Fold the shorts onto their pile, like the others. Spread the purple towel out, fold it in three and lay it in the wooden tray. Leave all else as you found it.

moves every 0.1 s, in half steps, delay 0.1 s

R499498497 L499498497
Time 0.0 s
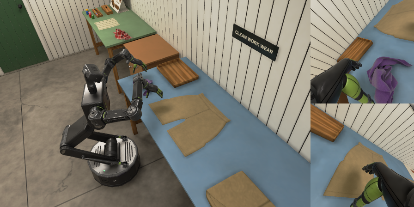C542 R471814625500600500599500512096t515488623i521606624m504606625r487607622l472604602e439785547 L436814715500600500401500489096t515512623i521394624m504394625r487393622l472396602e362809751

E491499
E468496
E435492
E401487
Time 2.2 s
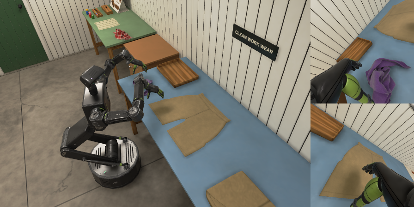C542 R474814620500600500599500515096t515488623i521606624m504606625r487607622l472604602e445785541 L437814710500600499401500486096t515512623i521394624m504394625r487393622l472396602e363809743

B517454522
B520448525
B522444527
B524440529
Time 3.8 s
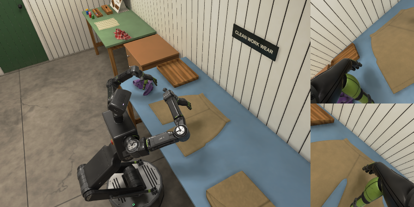C542 R525815578499600500590500543096t515488623i521606624m504606625r487607622l472604602e520785496 L463814653500600500410500457096t515512623i521394624m504394625r487393622l472396602e380809663

B503491504
hold
hold
hold
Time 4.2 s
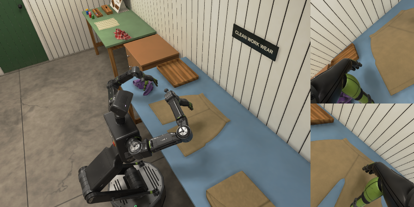C542 R526814578500600500590500544096t515488623i521606624m504606625r487607622l472604602e521785495 L463814652500600500410500457096t515512623i521394624m504394625r487393622l472396602e381809661

hold
hold
hold
hold
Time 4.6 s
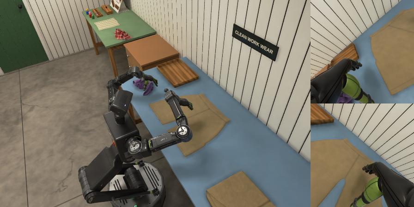C542 R526815578500600500590500544096t515488623i521606624m504606625r487607622l472604602e521785495 L463814652500600499410500457096t515512623i521394624m504394625r487393622l472396602e381809661

hold
hold
Re506528511
Re510554523
Re508564529
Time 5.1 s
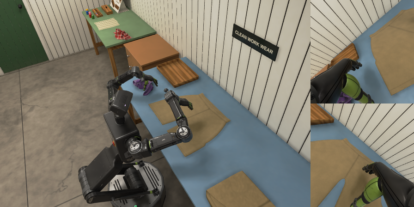C542 R526814578500600500590500544096t515488623i521606624m504606625r487607622l472604602e523791497 L463814652500600499410500457096t515512623i521394624m504394625r487393622l472396602e381809661

R500498498e505560530
Re501560532
Re497560535
Re496550529
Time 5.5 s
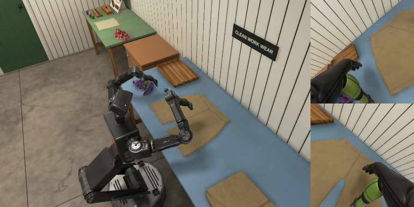C542 R526814578500600500590500544096t515488623i521606624m504606625r487607622l472604602e523804504 L463814652500600499410500457096t515512623i521394624m504394625r487393622l472396602e381809661

hold
hold
hold
E497500
E481498
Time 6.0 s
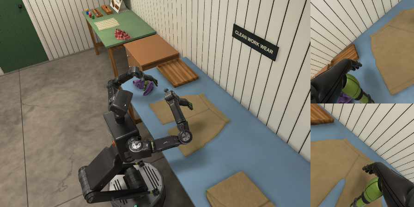C542 R526814578500600500590500544096t515488623i521606624m504606625r487607622l472604602e522807506 L463814652500600499410500457096t515512623i521394624m504394625r487393622l472396602e381809661

E455493
E431490
E424489
E442491
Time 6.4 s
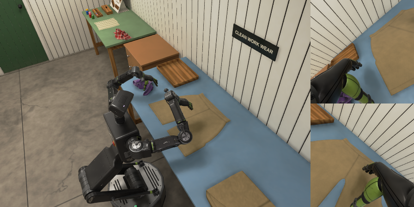C542 R526815578500600500590500544096t515488623i521606624m504606625r487607622l472604602e522807506 L463814652500600499410500457096t515512623i521394624m504394625r487393622l472396602e381809661

hold
hold
hold
hold
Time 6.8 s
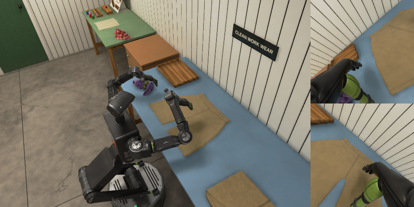C542 R526814578500600500590500544096t515488623i521606624m504606625r487607622l472604602e522807506 L463814652500600499410500457096t515512623i521394624m504394625r487393622l472396602e381809661

hold
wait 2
R498492496 L501492497
R498482496e499486503 L501480497e500484500
R499466498e499470503 L498466496e497466499
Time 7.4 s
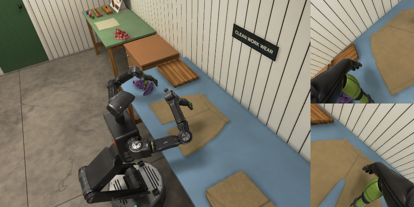C542 R526813578500600500590500544096t515488623i521606624m504606625r487607622l472604602e522805506 L463813652500600499410500457096t515512623i521394624m504394625r487393622l472396602e382808661

R499454498e499458503 L498454496e497456499
R498444496e499450503 L498444496e505456502
R500446496e499450503 L499444498e505456502
R501456497e500456500 L499454498e500460500
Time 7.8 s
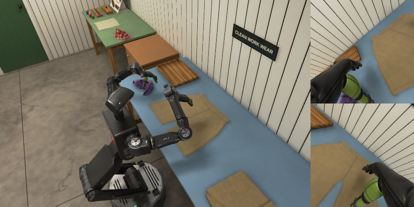C542 R526802578500600500590500544096t515488623i521606624m504606625r487607622l472604602e522795506 L463802652500600500410500456096t515512623i521394624m504394625r487393622l472396602e382798661

R499458498e500458500 L499456498e500460500
R498454496e500458500 L501456497e500458500
R498454496e500458500 L500456496e497456499
R499456498e500456500 L498454496e497454499
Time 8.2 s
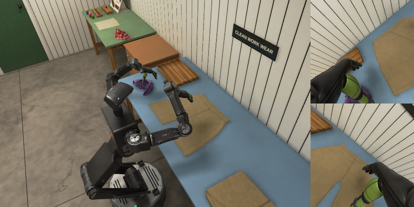C542 R526793578500600500590500544096t515488623i521606624m504606625r487607622l472604602e522786506 L463793652500600499410500457096t515512623i521394624m504394625r487393622l472396602e383789661

R499458498e500458500 L498454496e496456500
R500464496e500466500 L499464498e493460499
R500476496e501476497 L499478498e489468497
hold
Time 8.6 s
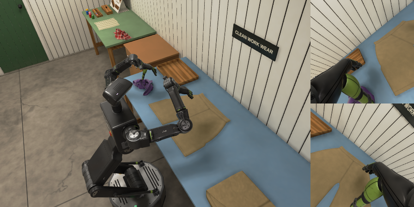C542 R526786578500600500590500544096t515488623i521606624m504606625r487607622l472604602e522779506 L463786652500600500410500457096t515512623i521394624m504394625r487393622l472396602e381781661

hold
hold
hold
hold
B502502503
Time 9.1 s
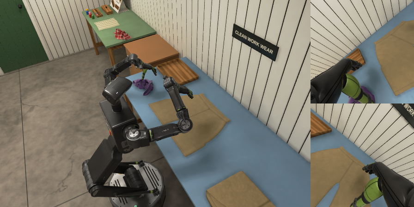C542 R526786578500600500590500544096t515488623i521606624m504606625r487607622l472604602e522778506 L463786652500600499410500457096t515512623i521394624m504394625r487393622l472396602e381781661

B509509515
B518519533
B526528550
R500502513 B532535560
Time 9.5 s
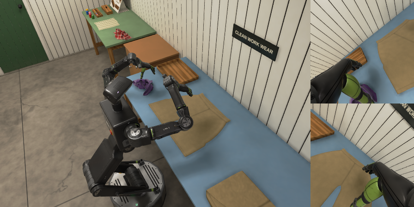C542 R525785590500600501587500550096t515488623i521606624m504606625r487607622l472604602e527778525 L457785661500600500413500451096t515512623i521394624m504394625r487393622l472396602e372781667

L500502509 B535537564
B534536562
B529531554
B521523540
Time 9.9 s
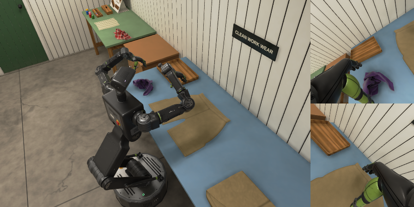C542 R517786634500600499576500565096t515488623i521606624m504606625r487607622l472604602e531778566 L437786690500600499424499435096t515512623i521394624m504394625r487393622l472396602e353780678

B512513524
hold
hold
hold
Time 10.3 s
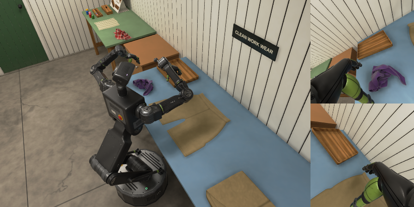C542 R512786645500600500572500569096t515488623i521606624m504606625r487607622l472604602e531778575 L429785696500600500428500431096t515512623i521394624m504394625r487393622l472396602e349780680

hold
hold
hold
hold
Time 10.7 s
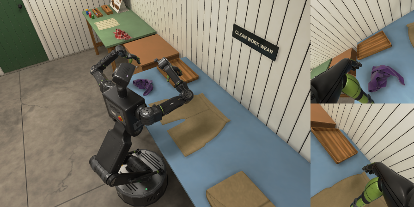C542 R512786645500600500572500569096t515488623i521606624m504606625r487607622l472604602e531778575 L429786696500600499428500431096t515512623i521394624m504394625r487393622l472396602e349781679

hold
L501496494 E501501
R500498498 E516506
E544517
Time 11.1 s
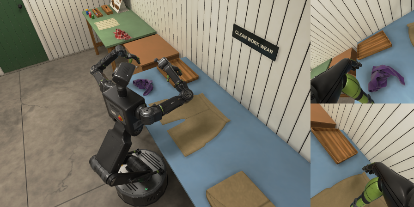C542 R512786645500600500572500569096t515488623i521606624m504606625r487607622l472604602e531778575 L429786696500600500428500431096t515512623i521394624m504394625r487393622l472396602e349781679

E578529
L500498498 E607540
E621545
E618544
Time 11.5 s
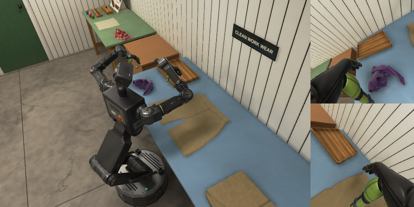C542 R512786645500600500572500569096t515488623i521606624m504606625r487607622l472604602e531778575 L429786696500600499428500431096t515512623i521394624m504394625r487393622l472396602e349781679

E596536
E562523
hold
hold
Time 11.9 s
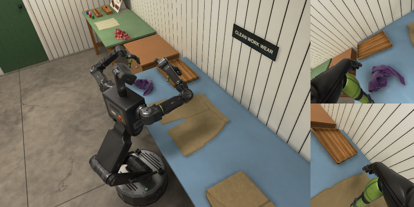C542 R512786645500600500572500569096t515488623i521606624m504606625r487607622l472604602e531778575 L429786696500600500428500431096t515512623i521394624m504394625r487393622l472396602e349781679

hold
hold
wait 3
R499500497
R496502500501498503500
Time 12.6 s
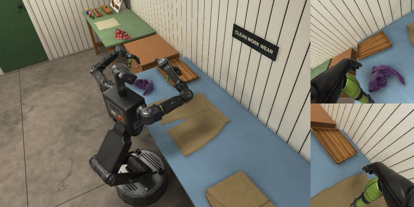C542 R512786645500600500572500569096t515488623i521606624m504606625r487607622l472604602e531778575 L429786696500600500428500431096t515512623i521394624m504394625r487393622l472396602e349781679

R491508504500496507500e503504499
R485512505503492511500e505500496
R480516509502490515500e506502494
R473522509502490520500e504506493
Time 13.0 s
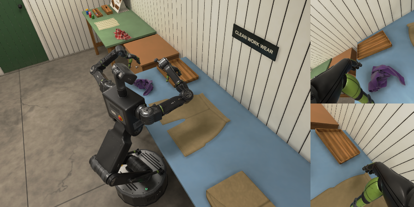C542 R509788647494600501569504572096t515488623i521606624m504606625r487607622l472604602e532779574 L429786696500600500428500431096t515512623i521394624m504394625r487393622l472396602e349781679

R466524512504490524500e504508493
R461526513505488529500e506508490
R455528512504488535500e506510490
R449526510505488541500e507512488 Le501498498
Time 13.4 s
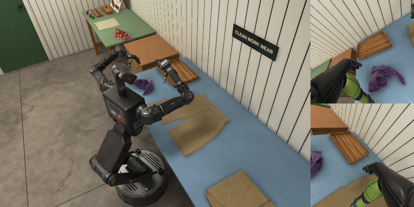C542 R501794650475597501561515578096t515488623i521606624m504606625r487607622l472604602e533781572 L429786696500600500428500431096t515512623i521394624m504394625r487393622l472396602e349781680

R444522510504490545500e508516484
R440516509505494553500e509514482 Le497496498
R438510508505498560500e509514482
R441500508503502566500e509514482
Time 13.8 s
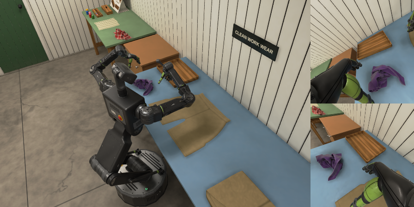C542 R487798653442582502547532582096t515488623i521606624m504606625r487607622l472604602e535784568 L429786696500600500428500431096t515512623i521394624m504394625r487393622l472396602e349781679

R447486509503506570500e510518476
R455476512502512575500e508518479
R468462517500520578500e509518475
R487452525499526584500e510514473
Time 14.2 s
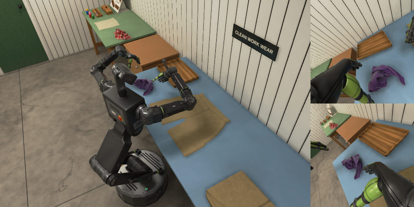C542 R475793656409541508530551581096t515488623i521606624m504606625r487607622l472604602e537787564 L429786696500600500428500431096t515512623i521394624m504394625r487393622l472396602e349781679

R508440529497532588500e510512473
R531430534493538593500e509510475
R551418535492542595500e508506476
R573414534489544597500e509500475
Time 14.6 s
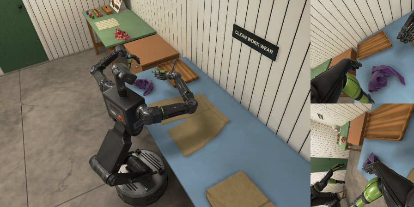C542 R478778664408478532509567574096t515488623i521606624m504606625r487607622l472604602e539789558 L429786696500600500428500431096t515512623i521394624m504394625r487393622l472396602e349781679

R590410530486544600500e508492479
R601412524484542604500e508486479
R612418514485540606500
R613432505484536608500
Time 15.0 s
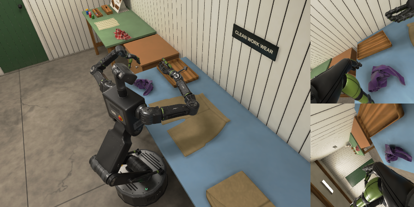C542 R500757672460430559479570568096t515488623i521606624m504606625r487607622l472604602e540787554 L429786696500600500428500431096t515512623i521394624m504394625r487393622l472396602e349781679

R614450496481534609500
R610472491481532609500e505476489
R607498487481532609500e503490492
R604528485481532606500e503490492
